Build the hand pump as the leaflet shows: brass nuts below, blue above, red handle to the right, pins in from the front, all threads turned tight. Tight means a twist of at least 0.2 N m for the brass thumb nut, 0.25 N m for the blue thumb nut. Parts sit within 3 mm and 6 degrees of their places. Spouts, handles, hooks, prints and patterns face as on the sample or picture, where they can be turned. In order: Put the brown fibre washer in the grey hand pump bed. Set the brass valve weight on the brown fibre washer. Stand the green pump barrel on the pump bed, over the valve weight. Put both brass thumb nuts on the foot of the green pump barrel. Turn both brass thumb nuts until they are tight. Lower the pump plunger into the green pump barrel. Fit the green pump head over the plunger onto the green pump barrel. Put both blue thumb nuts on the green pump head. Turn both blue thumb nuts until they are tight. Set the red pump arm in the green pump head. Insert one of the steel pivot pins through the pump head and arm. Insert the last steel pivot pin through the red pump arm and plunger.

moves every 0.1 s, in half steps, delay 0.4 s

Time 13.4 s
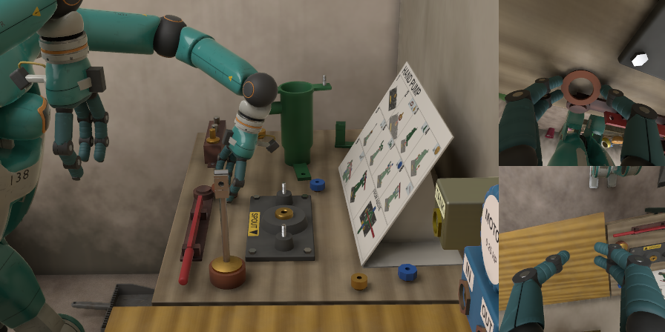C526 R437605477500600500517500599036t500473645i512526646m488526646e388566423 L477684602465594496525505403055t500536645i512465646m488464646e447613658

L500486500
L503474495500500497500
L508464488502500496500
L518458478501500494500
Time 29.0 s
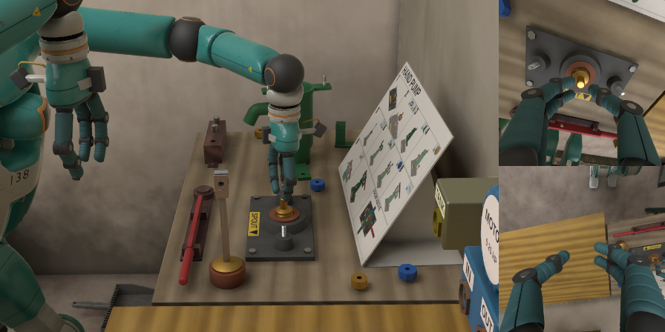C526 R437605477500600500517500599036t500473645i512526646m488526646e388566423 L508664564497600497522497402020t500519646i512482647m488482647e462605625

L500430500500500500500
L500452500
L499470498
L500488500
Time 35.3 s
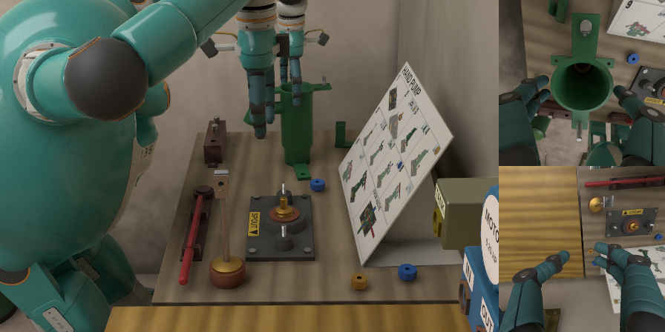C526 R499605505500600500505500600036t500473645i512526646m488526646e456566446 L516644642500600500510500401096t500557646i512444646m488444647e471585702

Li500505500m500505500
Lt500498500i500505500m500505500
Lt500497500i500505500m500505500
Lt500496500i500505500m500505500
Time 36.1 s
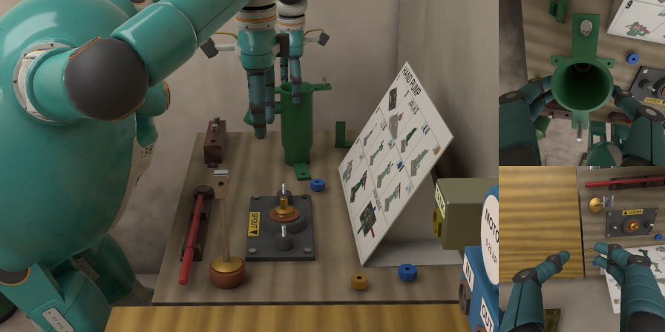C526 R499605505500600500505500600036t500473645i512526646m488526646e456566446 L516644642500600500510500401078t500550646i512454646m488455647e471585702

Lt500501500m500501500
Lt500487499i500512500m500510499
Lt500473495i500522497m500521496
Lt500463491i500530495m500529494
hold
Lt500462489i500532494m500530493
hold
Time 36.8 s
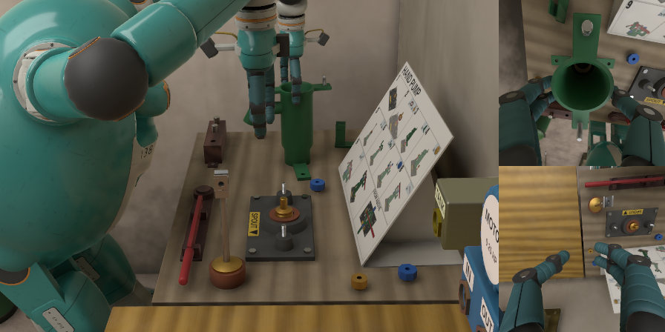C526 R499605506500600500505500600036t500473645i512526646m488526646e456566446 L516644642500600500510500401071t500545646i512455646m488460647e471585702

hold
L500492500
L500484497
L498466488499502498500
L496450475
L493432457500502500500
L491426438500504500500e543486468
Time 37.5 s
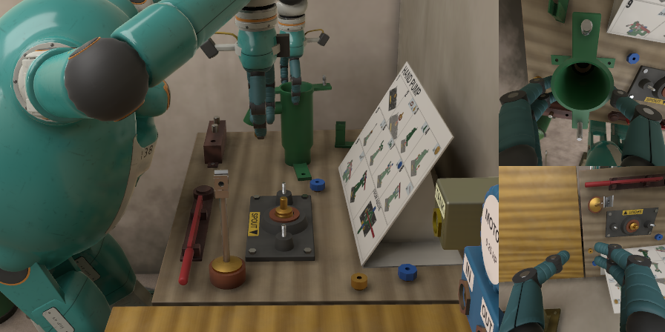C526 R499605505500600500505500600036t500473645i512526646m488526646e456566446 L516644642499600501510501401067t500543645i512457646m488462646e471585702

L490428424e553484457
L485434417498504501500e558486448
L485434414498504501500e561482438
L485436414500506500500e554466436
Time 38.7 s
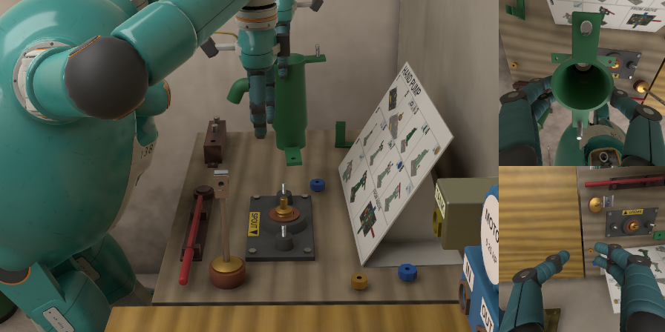C526 R499605505500600500505500600036t500473645i512526646m488526646e456565446 L508614597500600501501501400067t500543645i512457647m488462647e496571672

L487514426e516506431
L489512439498502501500e510506443
L492504458498502501500e506502459
L494498474e501496476
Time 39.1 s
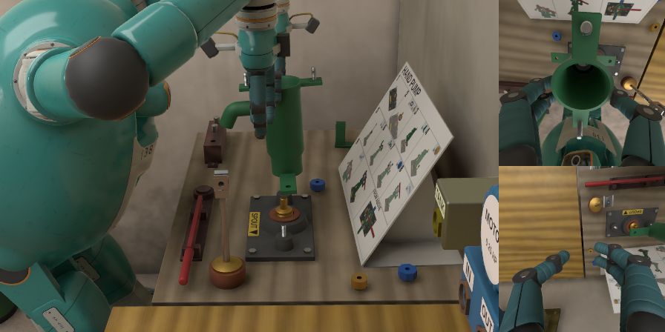C526 R499605505500600500505500600036t500473645i512526646m488526646e456566447 L505619577500600501499501400067t500543645i512457647m488462647e504571653

Le501500489
hold
L498494501
hold
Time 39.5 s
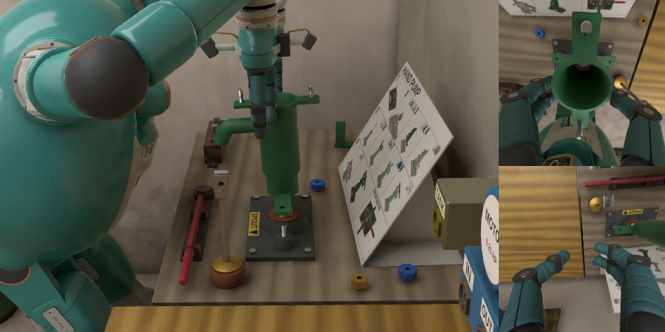C526 R499605505500600500505500600036t500473645i512526646m488526646e456566446 L502622565500600500497500400067t500543645i512457647m488462647e507572640

L499494498500502500500
hold
hold
L501496504
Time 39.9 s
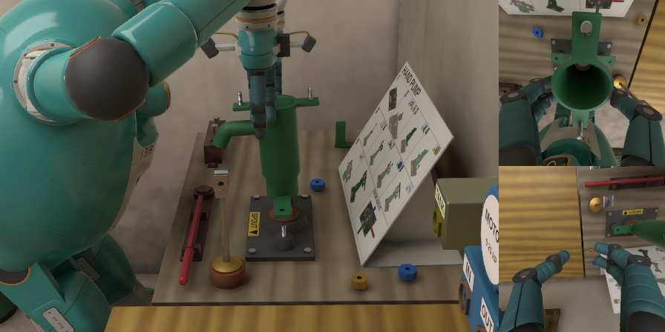C526 R499605505500600500505500600036t500473645i512526646m488526646e456566446 L502622564500600500497500400067t500543645i512457646m488462647e507573639

L502500506503500500500
L502504506
L501508504503500500500
L500510503
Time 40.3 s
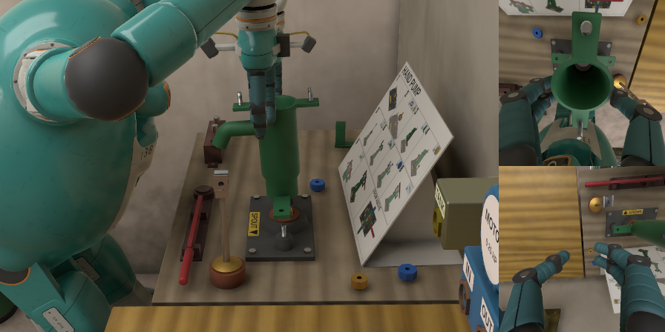C526 R499605505500600500505500600036t500473645i512526646m488526646e456566446 L502623564500600500496500400067t500543645i512457647m488462647e507573638

L500510500
L500506500
L500502500
hold
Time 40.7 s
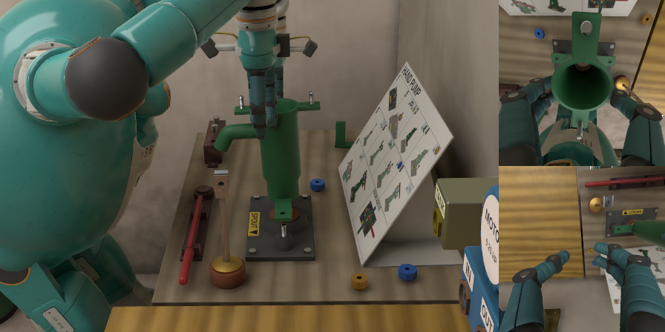C526 R499605505500600500505500600036t500473645i512526646m488526646e456566446 L503625565500600502496502400067t500543645i512457646m488462647e507574639

hold
hold
hold
hold
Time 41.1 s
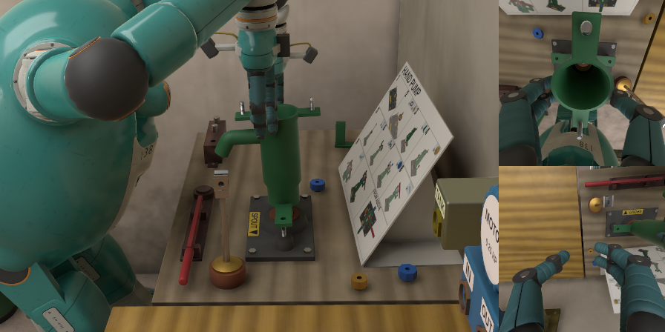C526 R499605505500600500505500600036t500473645i512526646m488526646e456566446 L503628565500600502496502400067t500543645i512457647m488462647e507576639

L497492500
hold
hold
hold
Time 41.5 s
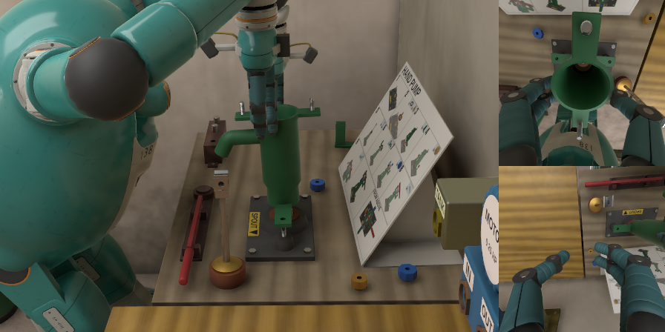C526 R499605505500600500505500600036t500473645i512526646m488526646e456566446 L503628565500600502496502400067t500543645i512457647m488462647e507576639

L500496500
L501500502
L501504502
L501506502
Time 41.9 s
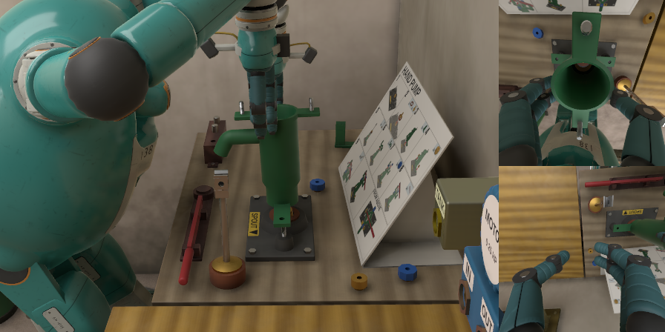C526 R499605505500600500505500600036t500473645i512526646m488526646e456566446 L503628565500600502496502400067t500543645i512457647m488462647e507576639

L500504500
L499500498
L499496498
hold
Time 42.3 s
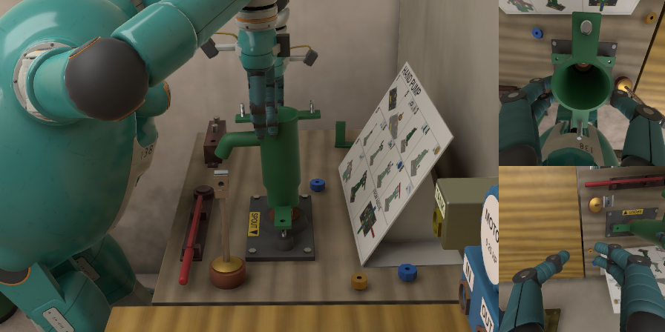C526 R499605505500600500505500600036t500473645i512526646m488526646e456566446 L503629565500600502496502400067t500543645i512457647m488462647e508576639

hold
L500498500
L501502502
L500506500
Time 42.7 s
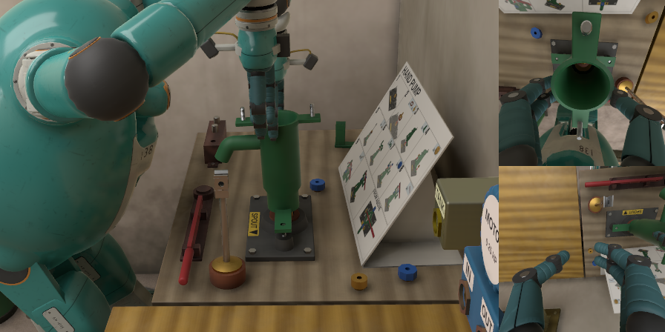C526 R499605505500600500505500600036t500473645i512526646m488526646e456566446 L503631565500600502496502400067t500543645i512457647m488462647e508577639

L500508500
L503510500
L506508501
L506504501
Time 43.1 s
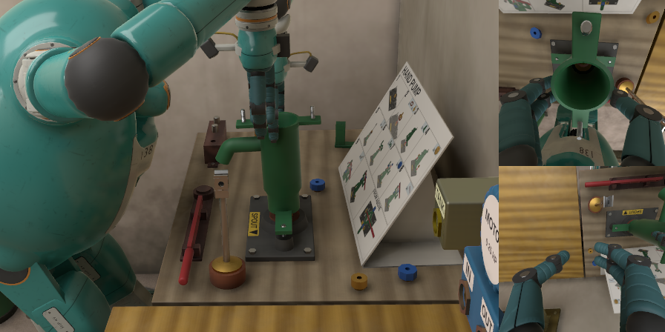C526 R499605505500600500505500600036t500473645i512526646m488526646e456566446 L503632565500600502496502400067t500543645i512457647m488462647e508578639

L504500499
hold
hold
L500498500
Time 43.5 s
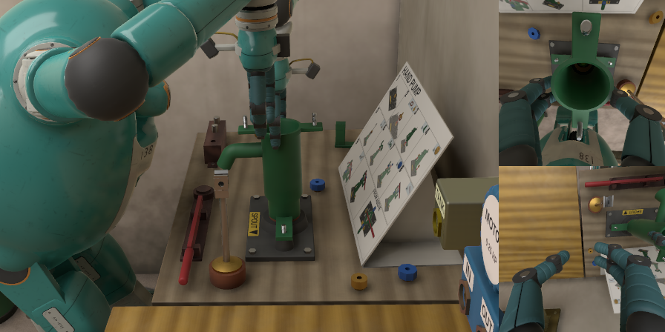C526 R499605505500600500505500600036t500473645i512526646m488526646e456566446 L504635565500600502496502400067t500543645i512457647m488462647e508580639

hold
L500506500t500471494i500525496m500523495
Lt500490499i500509499m500508499
Lt500501500i500499500m500499500
Lt500502500i500498500m500498500
Lt500503500i500497500m500497500
Lt500504500i500496500m500497500
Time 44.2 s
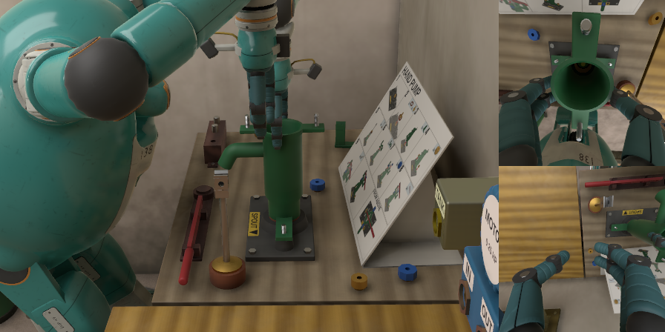C526 R499605505500600500505500600036t500473645i512526646m488526646e456566446 L505635565500600502496502400067t500543645i512457646m488462647e508580639

Lt500512500i500488500m500485500
Li500490500
Lt500507500i500494500m500489500
Li500499500
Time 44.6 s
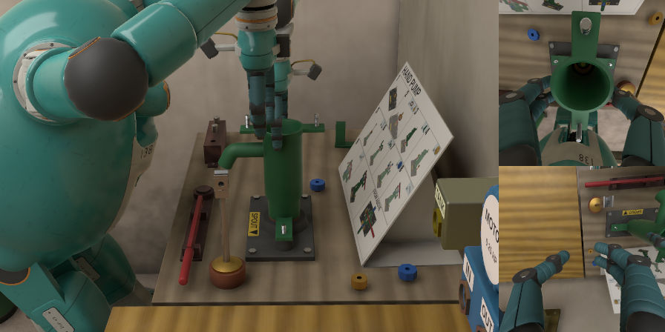C526 R499605505500600500505500600036t500473645i512526646m488526646e456566446 L505636565500600502496502400073t500546645i512453646m488458647e508580639

hold
hold
hold
hold
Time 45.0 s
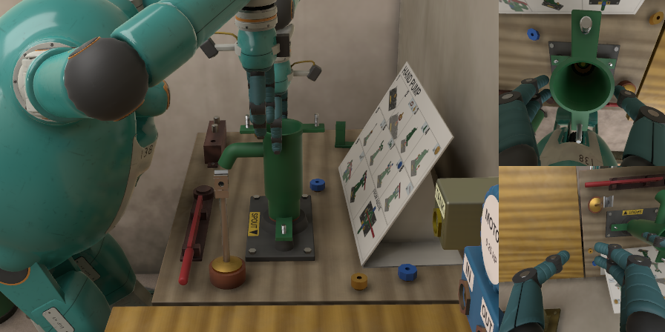C526 R499605505500600500505500600036t500473645i512526646m488526646e456566446 L504636565500600502496502400095t500556645i512444647m488445647e508581639

R506508501500496500500 L500492500
R511520501500492500500 L500484500
R521536504500484500500 L500472500
R531550506500476500500 L500460500
R539564507500470500500 L500454503
R543574509499468498500 L499452511500498500500t500494500i500504500m500504500
R545578508499466498500 L497460528t500486500i500512500m500511500
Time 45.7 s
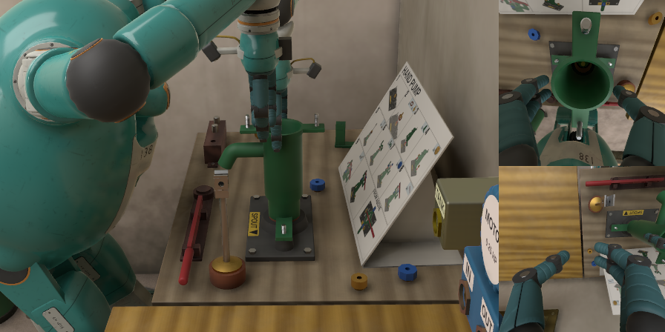C526 R500607506500600500502500600036t500473645i512526646m488526646e457567447 L504634565500600502496502400095t500556645i512444647m488445647e508580639

R545578508500464500500e530530512 L496472549500498500500t500487500i500512500m500511500e489478547
R546578509500464500500 L494484572500496500500t500492500i500512500m500511500
R546576509499466498500 L493494590500494500500t500497500i500512500m500512500
R543578509499466498500 L492500599500494500500t500498500i500512500m500512500
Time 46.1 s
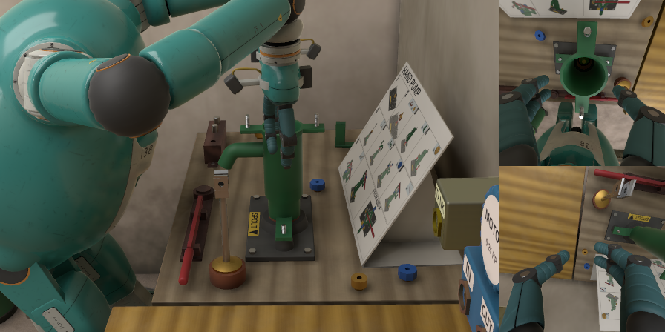C526 R508621507500600500481500598036t500473645i512526646m488526646e463573448 L504625566500600502496502400093t500555645i512445647m488445647e507575640

R546578509500464497500 L492502599500494500500t500496500i500512500m500512500
R545578508500464497500 L492506599501494502500t500491500i500511500m500511500
R545578508499466498500 L493514596501494502500t500488500i500505500m500505500
R545576508499466498500 L493528593500494500500t500488500i500504500m500505500
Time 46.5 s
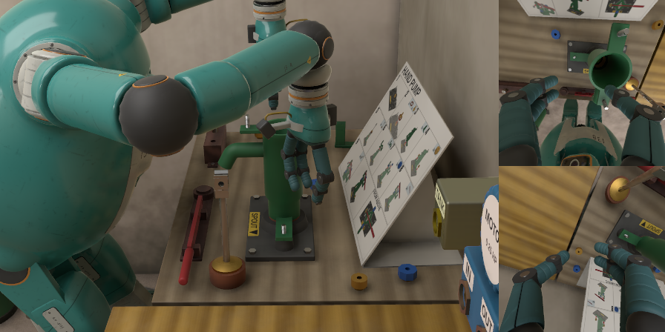C526 R518638509499600500455500589036t500473645i512526646m488526646e470580451 L503621581500600502500502400068t500543645i512459647m488458647e504572655

R543572509500468500500e527534527 L493540590500494500500t500493499i500507499m500508499e437510584
R536564507500472500500 L492548586501494502500t500498500i500502500m500502500
R531554506500476497500 L494554585501496502500t500492499i500506499m500506499
R521540504500482497500 L494558585500496500500t500499500i500498500m500498500
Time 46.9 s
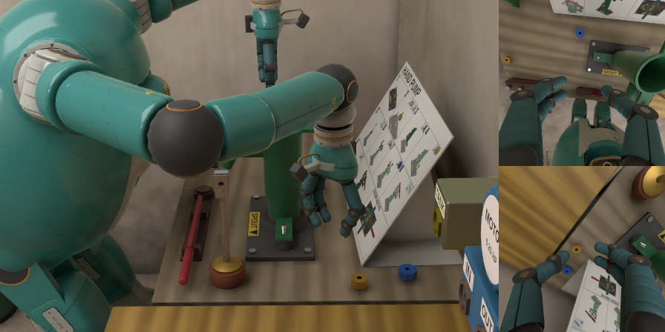C526 R527656511500600500433500574036t500473645i512526646m488526646e477590456 L502622603500600501504501400048t500536645i512471647m488471647e495574676

R514522501499488498500 L493556583500494500500
L491556582500494500500
L493554580500494500500
R500500500 L493552577500494500500
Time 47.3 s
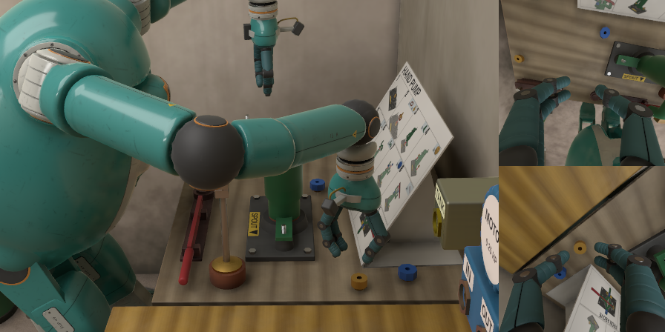C526 R536670512499600500419499558036t500473645i512526646m488526646e482598462 L500633622500600501508501400036t500528645i512475646m488475647e480577694

L495550573
L495548571502496499500
L494546569502494499500
L494546569500494500500
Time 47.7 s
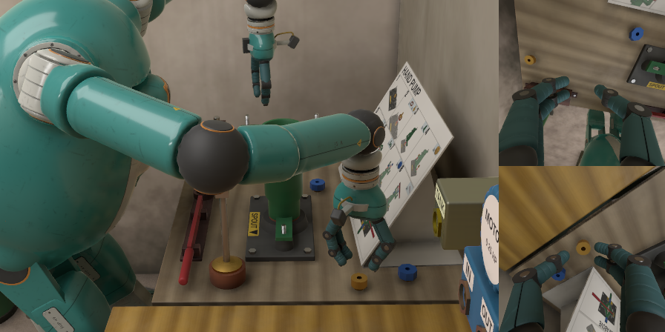C526 R537673513500600500415500553036t500473645i512526646m488526646e483599463 L499645640500600500513500401037t500527645i512474646m488474646e463577705

L494546569500496500500
L494546569500496500500
L494544566500496500500
L495540558500496500500
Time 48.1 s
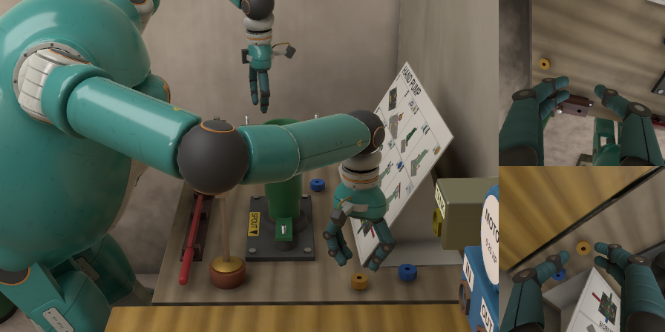C526 R537673513500600500416500554036t500473645i512526646m488526646e483599463 L498656656500600500516500401037t500528645i512473646m488474646e451574709

L496534549500496500500
L498522535
L498514523
hold
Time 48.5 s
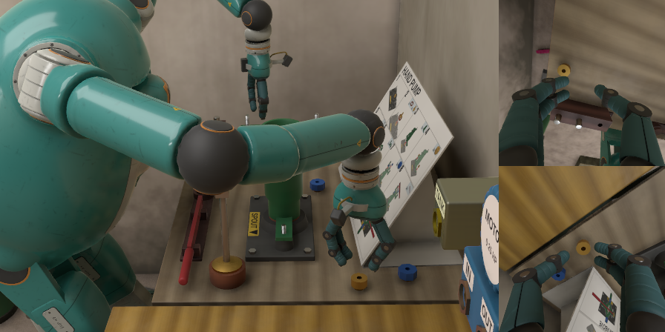C526 R537673513500600500416500554036t500473645i512526646m488526646e483599463 L497666670500600500520500402037t500528645i512473646m488474646e444572710

L500502503
L500500500
hold
hold
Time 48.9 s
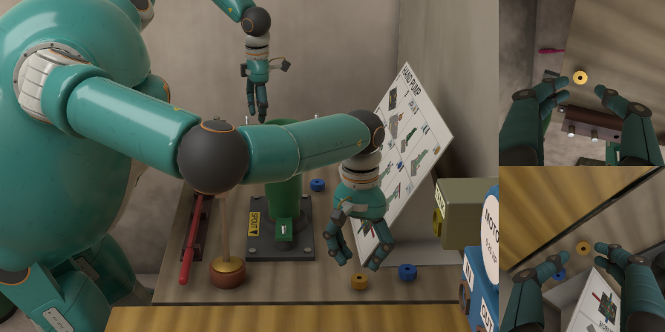C526 R537673513500600500416500554036t500473645i512526646m488526646e483599463 L496672679500600500522500402037t500528645i512473646m488474646e442572711

R503506503 L502506499
R502512506 L502514499
R503526507 L502528499
R503536507 L502538499
R501540504 L502540499
R501536502 L500536500
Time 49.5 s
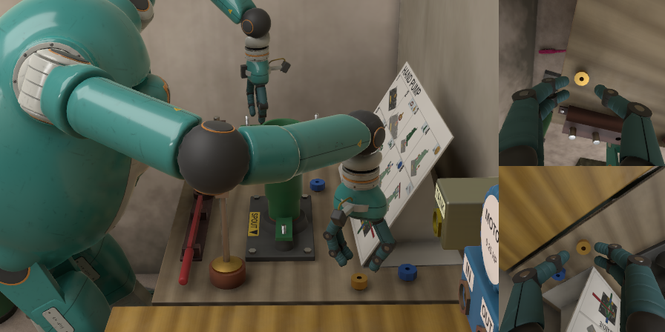C526 R538674513500600500416500554036t500473645i512526646m488526646e484599463 L496673679500600500522500402037t500528645i512473646m488474646e442572711

R500526500 L500524500
R502514499 L500514500
hold
R500502500
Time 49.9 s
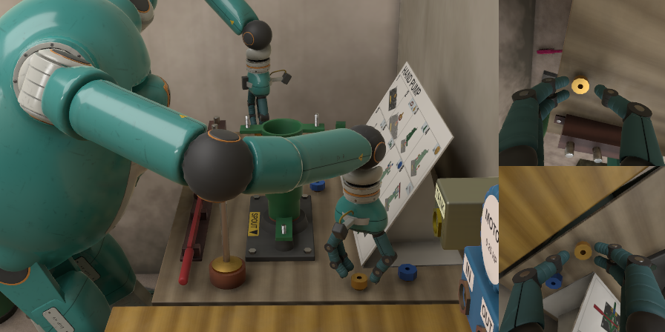C526 R538681514500600500416500554036t500473645i512526646m488526646e485603465 L497681679500600500522500402037t500528645i512473646m488474646e446576711

Rt500503500i500497500m500497500 Lt500497500i500503500m500504500
Rt500504500i500496500m500496500 Li500504500m500505500
Lt500496500
Rt500504500i500496500m500496500 Lt500496500i500504500m500505500
